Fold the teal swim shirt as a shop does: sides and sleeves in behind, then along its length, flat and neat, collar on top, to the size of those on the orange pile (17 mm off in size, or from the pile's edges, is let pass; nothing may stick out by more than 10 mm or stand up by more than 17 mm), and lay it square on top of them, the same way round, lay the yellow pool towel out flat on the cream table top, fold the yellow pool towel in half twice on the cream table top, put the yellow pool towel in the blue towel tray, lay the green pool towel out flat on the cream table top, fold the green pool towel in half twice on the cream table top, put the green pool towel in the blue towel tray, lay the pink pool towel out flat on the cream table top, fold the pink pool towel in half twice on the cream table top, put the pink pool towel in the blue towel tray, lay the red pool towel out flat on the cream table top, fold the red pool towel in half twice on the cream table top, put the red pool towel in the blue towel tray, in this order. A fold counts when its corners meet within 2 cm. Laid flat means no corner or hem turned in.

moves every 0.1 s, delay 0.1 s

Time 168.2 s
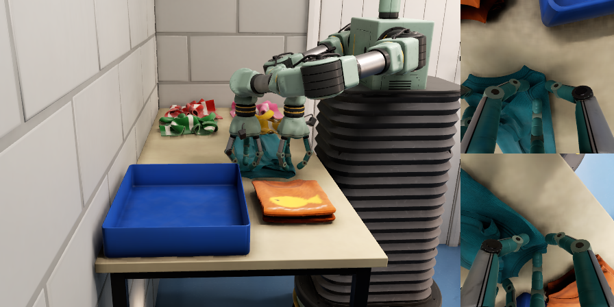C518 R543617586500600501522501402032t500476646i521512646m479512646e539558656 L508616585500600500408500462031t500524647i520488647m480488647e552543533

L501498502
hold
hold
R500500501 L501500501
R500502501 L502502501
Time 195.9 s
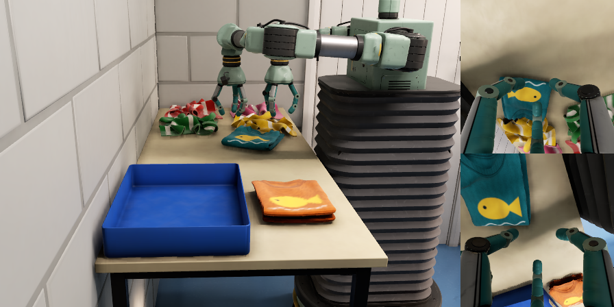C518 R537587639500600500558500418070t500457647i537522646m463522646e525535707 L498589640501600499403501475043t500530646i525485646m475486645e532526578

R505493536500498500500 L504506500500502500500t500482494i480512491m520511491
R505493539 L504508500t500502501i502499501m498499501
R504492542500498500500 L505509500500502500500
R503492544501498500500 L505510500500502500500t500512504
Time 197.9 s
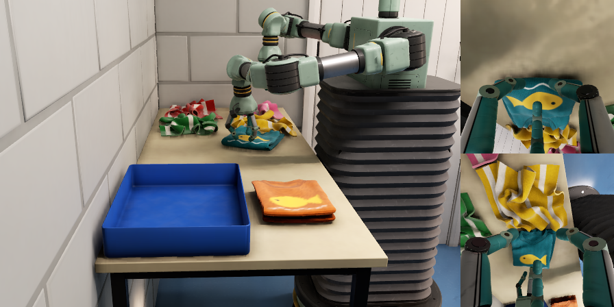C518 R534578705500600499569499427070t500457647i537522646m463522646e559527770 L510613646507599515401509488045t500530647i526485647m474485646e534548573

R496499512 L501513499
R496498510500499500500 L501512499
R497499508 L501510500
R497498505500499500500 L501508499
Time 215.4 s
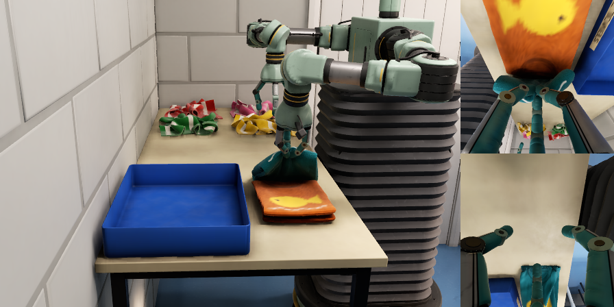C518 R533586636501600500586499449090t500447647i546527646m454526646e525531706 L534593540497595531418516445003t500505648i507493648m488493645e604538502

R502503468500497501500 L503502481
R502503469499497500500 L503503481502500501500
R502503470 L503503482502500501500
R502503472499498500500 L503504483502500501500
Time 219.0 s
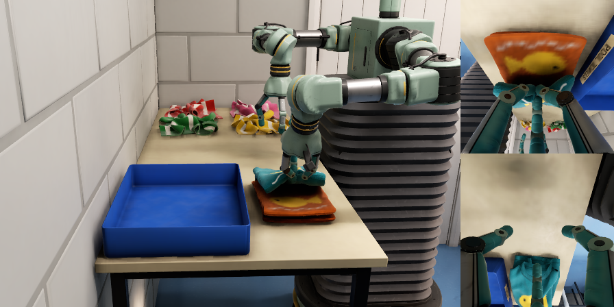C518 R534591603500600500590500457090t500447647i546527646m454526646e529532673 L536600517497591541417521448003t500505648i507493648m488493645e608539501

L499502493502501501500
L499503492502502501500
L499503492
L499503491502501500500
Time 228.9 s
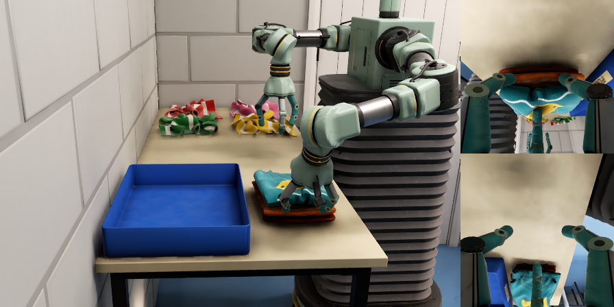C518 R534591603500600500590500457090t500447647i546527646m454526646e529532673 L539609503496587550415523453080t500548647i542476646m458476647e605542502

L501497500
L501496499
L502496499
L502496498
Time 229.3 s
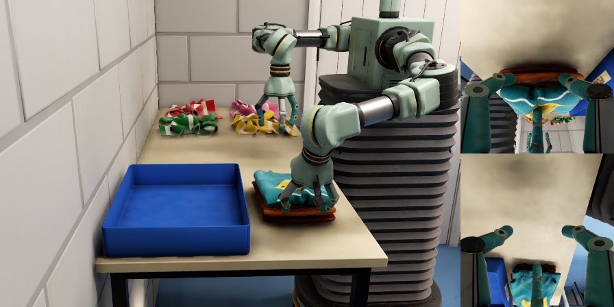C518 R534591603500600500590500457090t500447647i546527646m454526646e529532673 L539608502496587550415523453080t500548647i542476646m458476647e605542502

L502495498
L501494498499500500500
L501493497498499500500
L501491497496499500500
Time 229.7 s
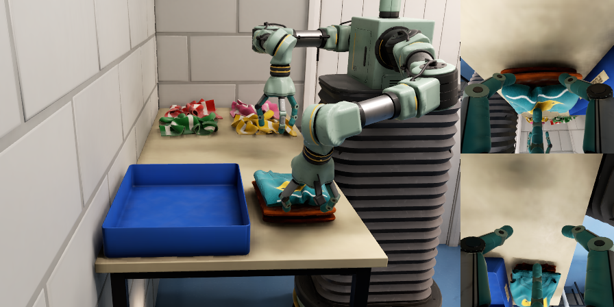C518 R534591603500600500590500457090t500447647i546527646m454526646e529532673 L539607501496587550415523453080t500548647i542476646m458476647e605542502

L502489496495499499500
L502487496494499499500
L501486496493499499500
L501486497492498499500
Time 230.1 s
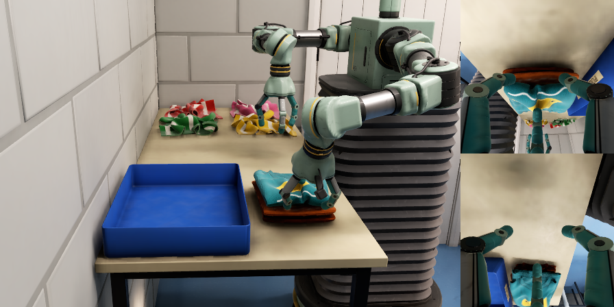C518 R534591603500600500590500457090t500447647i546527646m454526646e529532673 L539605499496589546415521451080t500548647i542476646m458476647e606541501

L501486498492498499500
L501485499491498499500
L501486500491499499500
L501485501491499499500
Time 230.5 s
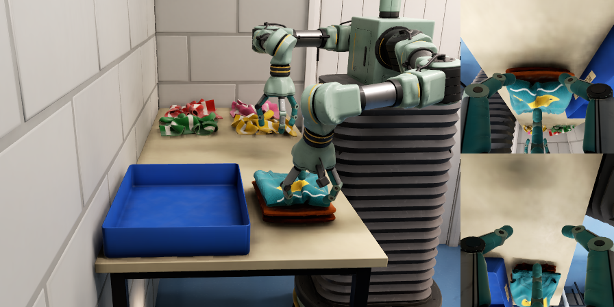C518 R534591603500600500590500457090t500447647i546527646m454526646e529532673 L539601498496592538416518448080t500548647i542476646m458476647e608539501

L500485502492499499500
L500485504491499499500
L500485505491500499500
L500485506491500499500
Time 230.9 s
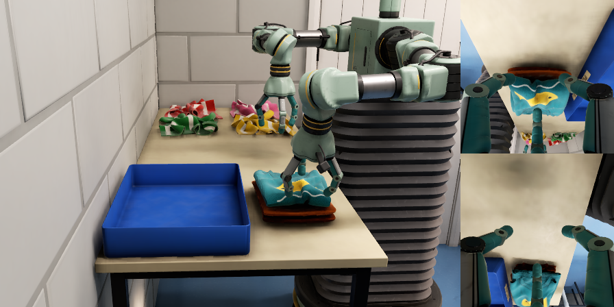C518 R534591603500600500590500457090t500447647i546527646m454526646e529532673 L539597498497596529417514446080t500548647i542476646m458476647e609537500

L500484507490500499500
L500484508490499499500
L500484508489499498500
L500483509489500498500
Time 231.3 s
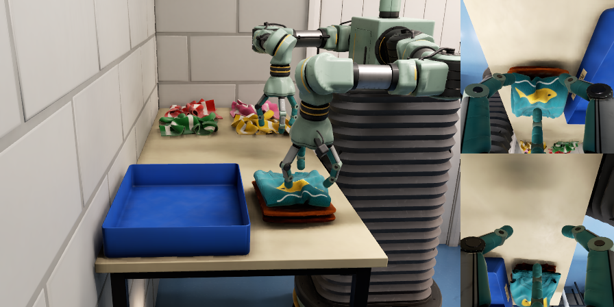C518 R534591603500600500590500457090t500447647i546527646m454526646e529532673 L539593499498598518417509444080t500548647i542476646m458476647e610536500

L500483510488500499500
L500482511488500499500
L500485510490500499500
L500489507
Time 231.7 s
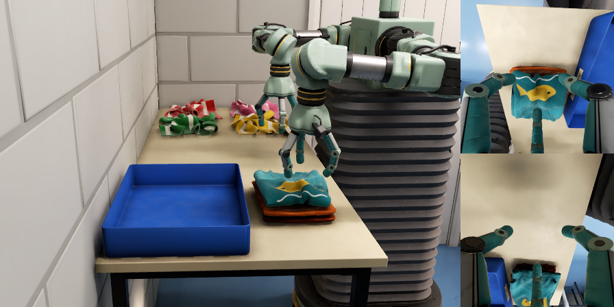C518 R534591603500600500590500457090t500447647i546527646m454526646e529532673 L539588501499600506418503443080t500548647i542476646m458476647e610535500

L500494504
L500497502499500500500
hold
hold
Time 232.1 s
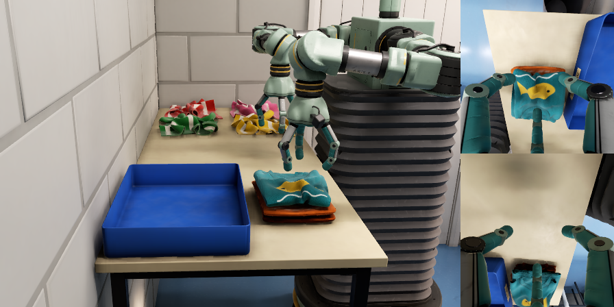C518 R534591603500600500590500457090t500447647i546527646m454526646e529532673 L538585503500600500418500443080t500548647i542476646m458476647e609535501

hold
L501501505t500492500i493504500m507504500
L501505509t500488500i490506500m511506500
L501508513t500488500i490506501
L501511517t500488500i490506501m511506500
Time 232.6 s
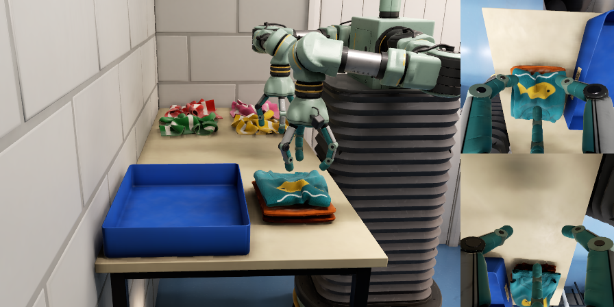C518 R534591603500600500590500457090t500447647i546527646m454526646e529532673 L538587504500600500418500443065t500540647i535480646m465480647e609535501

L500513520t500494499i494503499m506503499
L500514521t500483494i480512492m520512492
L500515521t500496499i496502499m503502499
L500516520t500487496i484509494m515509494
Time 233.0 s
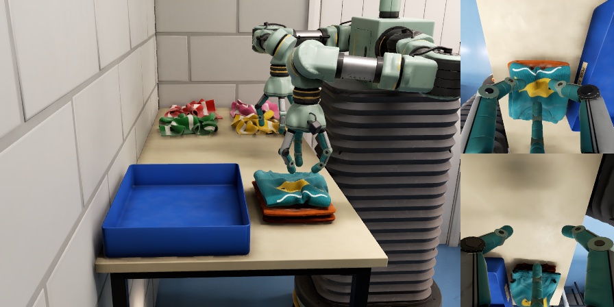C518 R534591603500600500590500457090t500447647i546527646m454526646e529532673 L538591510500600500418500443034t500526644i521488644m479488644e608536501

L500517518t500507503i507496504m493496504
L500516515t500506502
L501515511
L501514507
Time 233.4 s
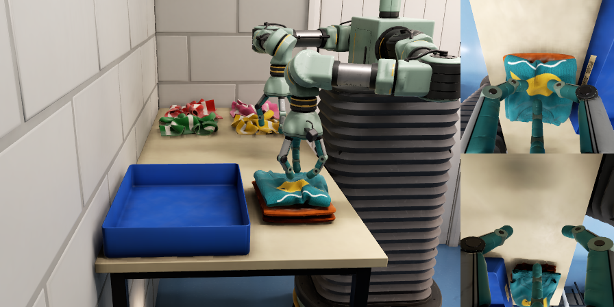C518 R534591603500600500590500457090t500447647i546527646m454526646e529532673 L538597515500600500418500443039t500529646i523486646m477487646e607537501

L501514505i502499500
L500513504m499499500
L501512504e496501500
L501511503
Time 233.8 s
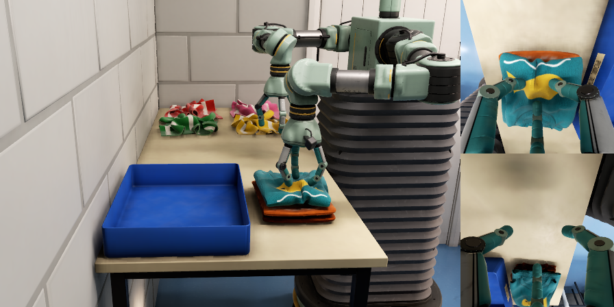C518 R534591603500600500590500457090t500447647i546527646m454526646e529532673 L538602516500600500418500443045t500530646i526485647m474485647e607539501

L501510502
L501508502
L501507502
L501506502
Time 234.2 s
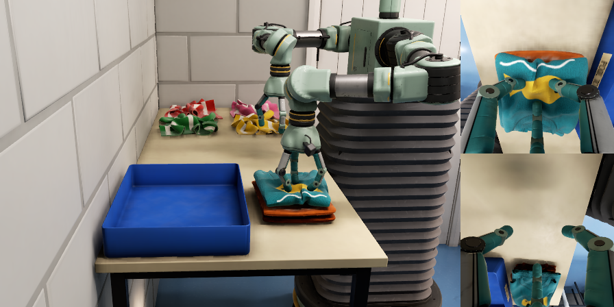C518 R534591603500600500590500457090t500447647i546527646m454526646e529533673 L538605517500600500418500443045t500530646i526485647m474485647e606539501

L501504501
L501503501
hold
hold
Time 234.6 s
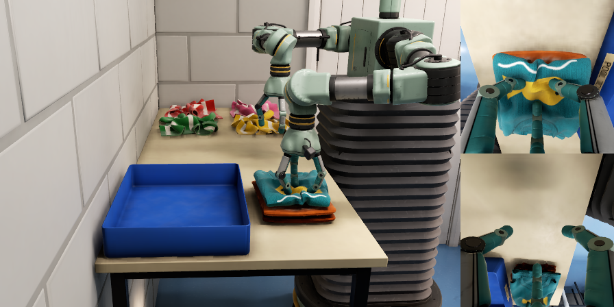C518 R534591603500600500590500457090t500447647i546527646m454526646e529533673 L538607517500600500418500443045t500530646i526485646m474485647e606539501

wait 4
L501499501
hold
Lt500501501
hold
hold
L500499501
hold
hold
L501499501
Li501499501
Lt500499499
L501499501
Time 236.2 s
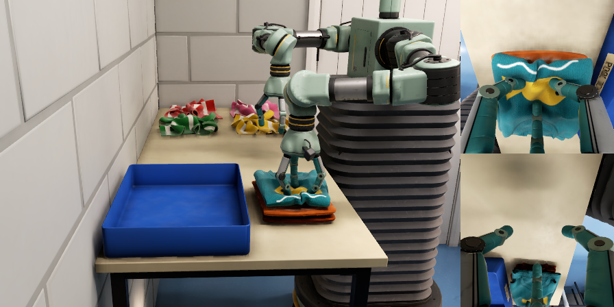C518 R534591603500600500590500457090t500447647i546527646m454526646e529533673 L538608517500600500418500443045t500530647i527484647m474485647e606539501

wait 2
Lt500508500i507496499m493496500
Lt500516500i516491499m483491499
Lt500525500i526485498m473485498
Lt500533499i533481497m466481497
Lt500530498m470482496
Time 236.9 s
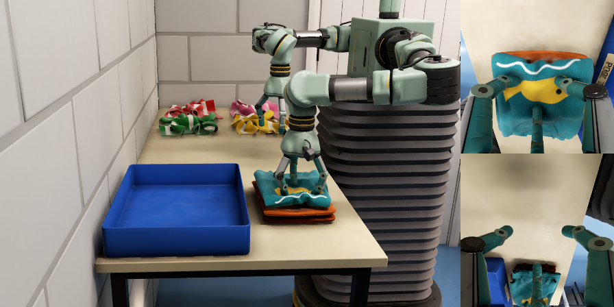C518 R534591603500600500590500457090t500447647i546527646m454526646e529533673 L538608517500600500418500443074t500544646i539477647m461478646e606539501

Lt500521497i517490497m482489497
Lt500502500m497498500
Lt500493501i503498499m508505502
Lt500491502i500500501m511506503
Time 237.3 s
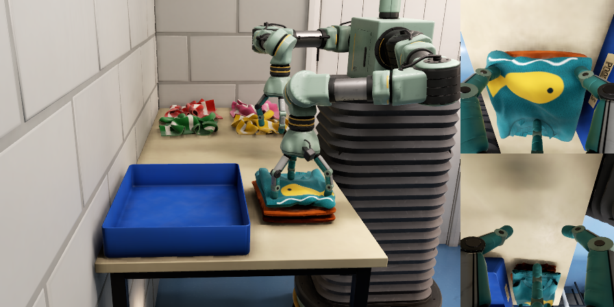C518 R534591603500600500590500457090t500447647i546527646m454526646e529533673 L538608517500600500418500443132t500573645i563463644m434462643e606539501

Lt500487501i489506503m511507503
Lt500478500i472516503m523513502
Lt500467497i456526497m538522497
Lt500464493i452528489m545526489
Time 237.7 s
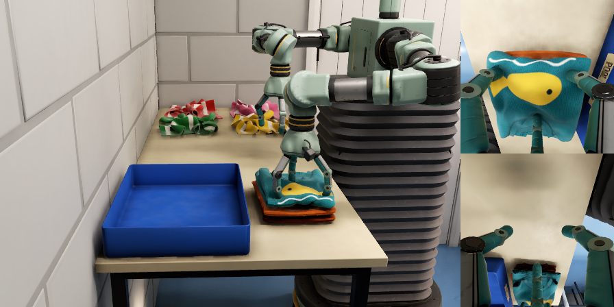C518 R534591603500600500590500457090t500447647i546527646m454526646e529533673 L538608517500600500418500443104t500556647i554468646m448470647e606539501

Lt500474493i467519488m532518489
Lt500487496i487508494m513507494
Lt500487499i495503499m505503499
Lt500496503i504497505m496497504
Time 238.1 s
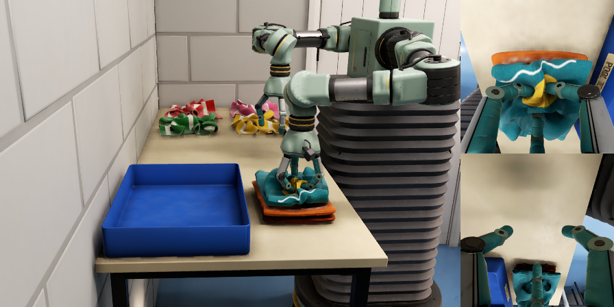C518 R534591603500600500590500457090t500447647i546527646m454526646e529533673 L538608517500600500418500443017t500522640i512494638m488493639e606539501

Lt500499504i506496506m494496505
Lt500501503i505497505m495497504
Lt500499502i502499503
hold
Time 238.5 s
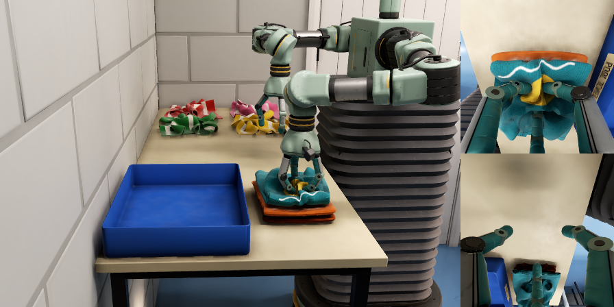C518 R534591603500600500590500457090t500447647i546527646m454526646e529533673 L538608517500600500418500443023t500519644i517490644m483490643e606539501

Lt500499501i501500501m499499502
Lt500500501
Lm498499502
L501499501499500500500
hold
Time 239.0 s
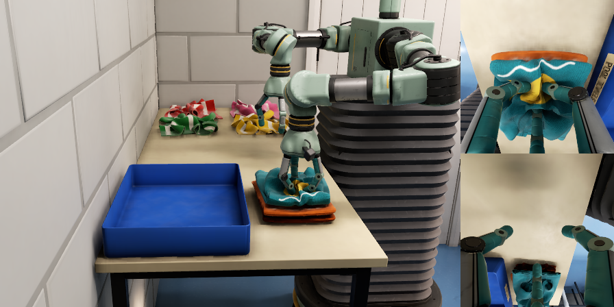C518 R534591603500600500590500457090t500447647i546527646m454526646e529533673 L538608517500600500418500443024t500517646i518490645m481489646e606539501

Li501499501
hold
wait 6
Lt500519501i514492501m487493501
hold
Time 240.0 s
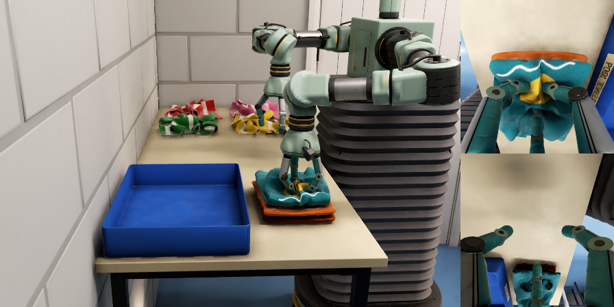C518 R534591603500600500590500457090t500447647i546527646m454526646e529533673 L538608517500600500418500443025t500517646i519489646m480488646e606540501

Lt500517500
hold
hold
hold
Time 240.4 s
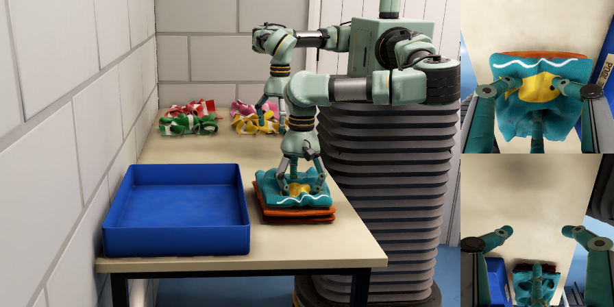C518 R534591603500600500590500457090t500447647i546527646m454526646e529533673 L538608517500600500418500443057t500537647i532481647m468482647e606540501

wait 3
Lt500519500i516491500m482489500
Lm480488500
Lm480488499
Li507496499m488493499
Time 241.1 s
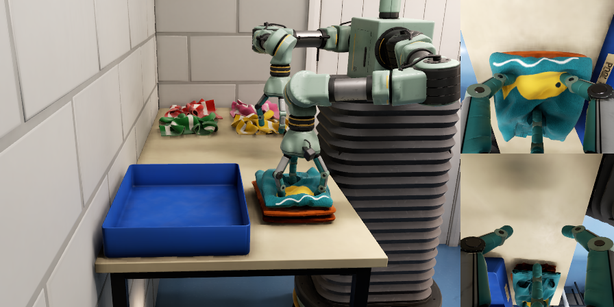C518 R534591603500600500590500457090t500447647i546527646m454526646e529533673 L538608517500600500418500443089t500553647i544474647m454473648e606540501

hold
hold
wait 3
R503499498498499500500t500505500i495497500m505498500
R505500495497500500500
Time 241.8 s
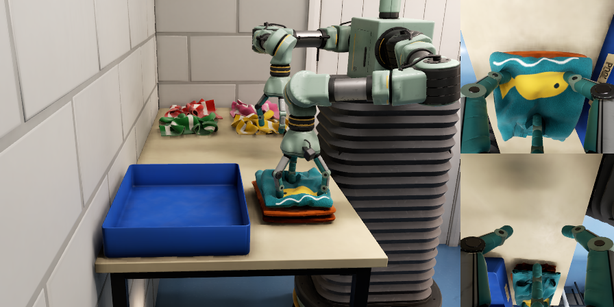C518 R534591603500600500590500457090t500447647i546527646m454526646e529533673 L538608517500600500418500443100t500555646i548472647m446469647e606540501

R507501492495500500500t500505500m505497500
R508502489494500499500t500505500i496497500m504497500
R509503487493500499500t500505500i496497500m504497500
R510503485492500499500t500505500i496498500m504498500
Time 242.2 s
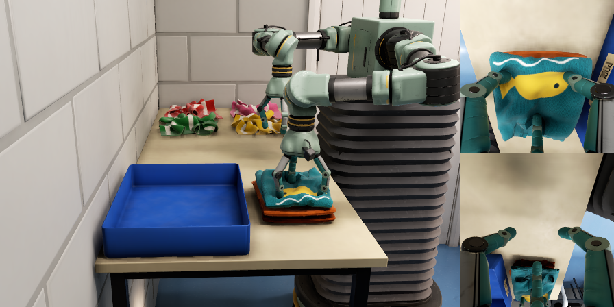C518 R535591600501600495590497457077t500454647i541523646m460523646e529535673 L538608517500600500418500443100t500555646i548472647m446469647e606540501

R511504483491500499500t500505500i496498500m504498500
R511505482490500499500t500505500i496498500m504498500
R511505481489500499500t500505500i496498500m504498500
R512506480488500499500t500505500i496498500m504498500
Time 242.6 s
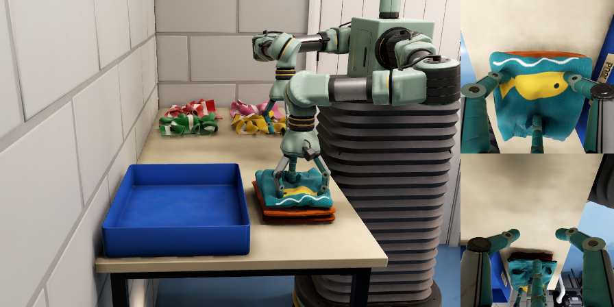C518 R538593594502599485590492458067t500460647i536521646m464521646e529539672 L538608517500600500418500443100t500555646i548472647m446469647e606540501

R512506479488500499500t500505500i496498500m504498500
R513507478488500499500t500505500i496498500m504497500
R512507477488500499500t500505500i496498500m504497500
R512507476487500499500t500505500i496498500m504497500
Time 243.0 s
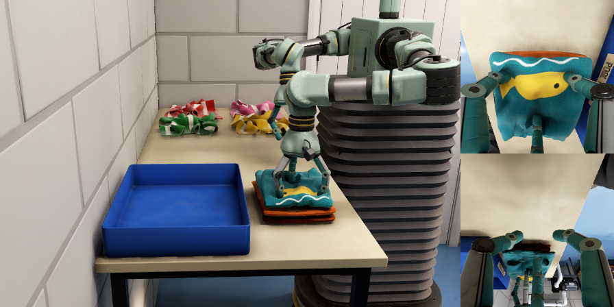C518 R542595586503596473590486459056t500466647i532519646m468518647e530546672 L538608517500600500418500443100t500555646i548472647m446469647e606540501

R512508476487500499500t500505500i496498500m504498500
R512508476487500499500t500505500i496498500m504498500
R512508475487500499500t500505500i496498500m504498500
R512508475486500499500t500505500i496498500m504498500
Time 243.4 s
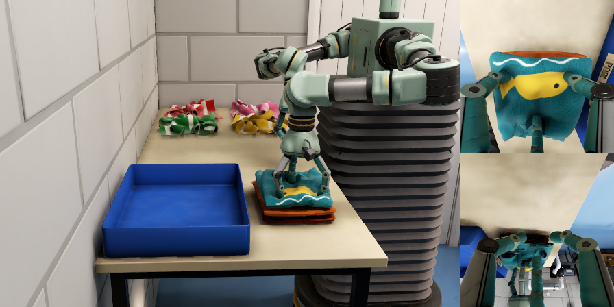C518 R545598578504592460590479462045t500472647i527516646m473516646e532554670 L538608517500600500418500443100t500555646i548472647m446469647e606540501

R511509474486500499500t500505500i496498500m504498500
R511509474486500499500t500505500i496498500m504498500
R510510473485500499500t500505500i496497500m504498500
R510509473485500499500t500505500m504498500
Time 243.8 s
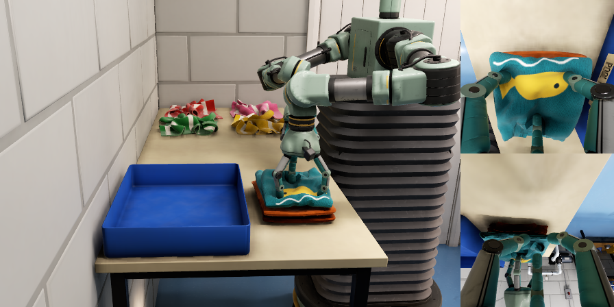C518 R549601569505585447590473465034t500478647i523514646m477513646e535564669 L538608517500600500418500443100t500555646i548472647m446469647e606540501

R510510474485501499500t500505500i496497500m504498500
R509509475486501499500t500505500i496498500m504498500
R508509478488500499500t500505500i496498500m504497500
R506509482491500500500t500505500i496498500m504497500
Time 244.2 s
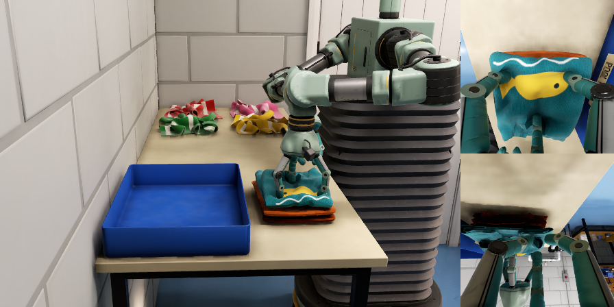C518 R551604560506575434589466470024t500484647i519511646m481511647e540574667 L538608517500600500418500443100t500555646i548472647m446469647e606540501

R504509487494500500500t500505500i496498500m504497500
R503509491t500504500i496498500m504498500
R503509494i496498500m504498500
R502509496i496497500m504498500
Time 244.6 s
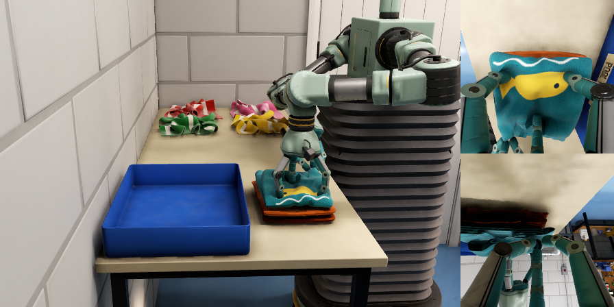C518 R552608555507571430589464472013t500490647i515509646m486508647e545579666 L538608517500600500418500443100t500555646i548472647m446469647e606540501

R501508498i496497500m504498500
R501507499i496497500m504498500
R501507500t500505498i494497497m506497497
R501507500t500515492i482490488m518490488
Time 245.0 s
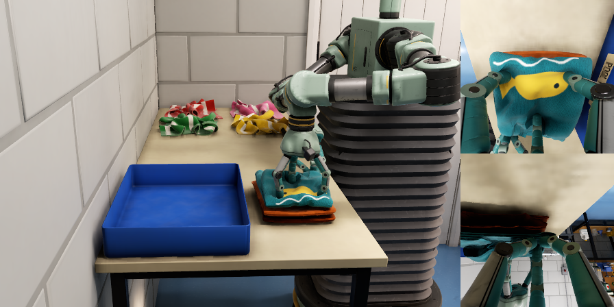C518 R553610554506570429589464472005t500491646i510506647m490506647e546581665 L538608517500600500418500443100t500556646i548472647m446469647e606540501

Rt500522487i475485480m526485479
Rt500516490i482488486m520488484 L501499501
Rt500513492i485489489m518489487
Rt500511493i487490490m515490489
Rt500510494i488491491m514491490
Rt500509495i489491492m513491491
Ri490492493m512492492
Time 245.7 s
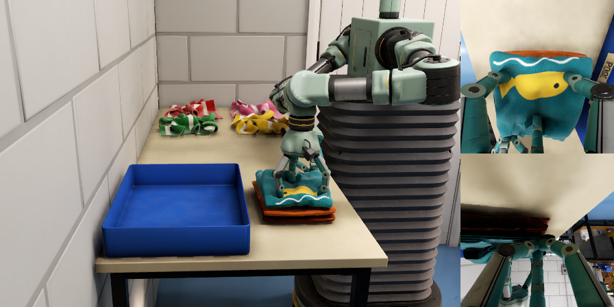C518 R552611554506570429589464472000t500496644i505505644m493505645e547582665 L538608517500600500418500443100t500556646i548472647m445469647e606540501

R502502500t500508495
R502501501
R502500501t500508496i491492494
R501499501i490492493
R501499501t500510495i489491492m513491491
Ri489492493
Rt500509495i490493493m512492492
Rt500508496i492493495m511493494
Rt500507496i493494495m510494494
Rt500506497i493494496m509494495
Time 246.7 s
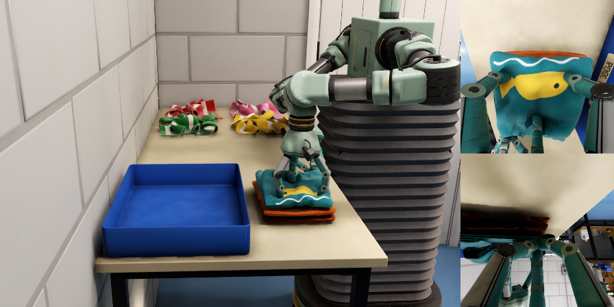C518 R552611554506570429589464472000t500495645i506505644m493505645e546582665 L538608517500600500418500443100t500556646i548472647m445469647e606540501

Ri494495496m508495495
Rt500504498i496496497m506495496
R500500501i497496498m505496497
R498500501t500503498
R495500501t500503499i497497499m504497498
R494500501
R492500501
R492500501t500502499i498497499m504497498
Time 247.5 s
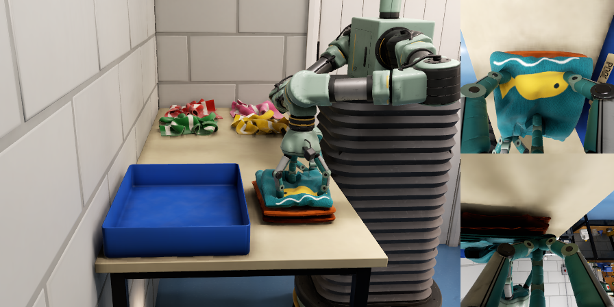C518 R551611554507570429589464473000t500495645i506506645m493505646e546581665 L538608517500600500418500443100t500556646i548472647m445469647e606540501

R491500501i499497499m503497498
R492500501t500501500i500498500m502498499
R493500501t500500501i501498500m501498499
R494500502
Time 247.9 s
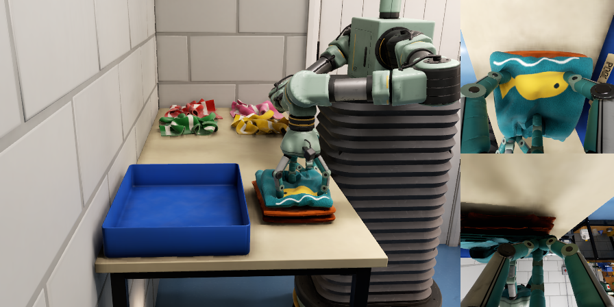C518 R549611554507570429589464473000t500495645i506506645m492506646e546581665 L538608517500600500418500443100t500556646i548472647m445469647e606540501

Ri501498500
Rm501498500
hold
hold
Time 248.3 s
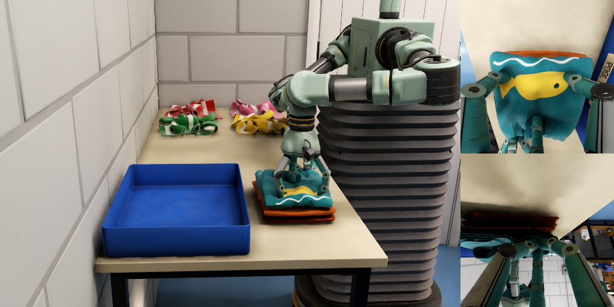C518 R548611554507570429589464473000t500495646i507507646m492506647e546581665 L538608517500600500418500443100t500556646i548472647m445469647e606540501

hold
R500499502
R500498503
R499496504
R499494505
R500492505
R501491505i501498500
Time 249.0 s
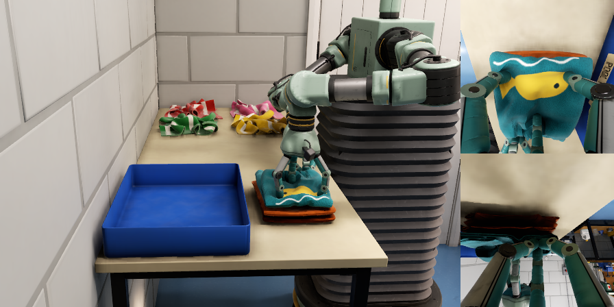C518 R547610554506571430589464472001t500494647i507506646m492505647e545580665 L538608517500600500418500443100t500556646i548472647m445469647e606540501

R501490505m501499499
R500490505
R500491505
R500492505t500497500i500499501m500499500
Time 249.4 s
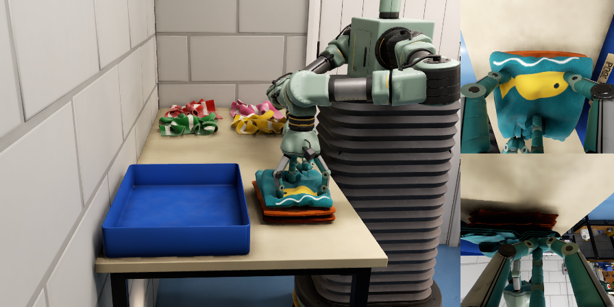C518 R547608556506571429589464472001t500494647i508506646m492505647e544579666 L538608517500600500418500443100t500556646i548472647m445469647e606540501

R499493505
hold
R500497503
hold
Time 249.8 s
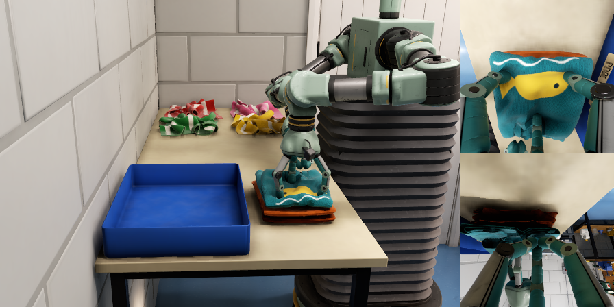C518 R547606557506571430589464472003t500491647i508505647m492505647e543578667 L538608517500600500418500443100t500556646i548472647m445469647e606540501

hold
R495498502t500499500i501500500m499501500
R488498502t500497500i502501500m498502500
R480498503
